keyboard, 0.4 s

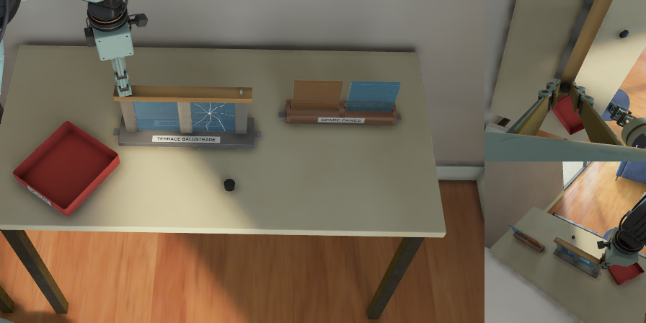R -291 1385 1081, 0 100 0, 25 0 -97, 28. Camera 1614, 1 85 52, 100 -1 0

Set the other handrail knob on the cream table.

> r2 q35 x5
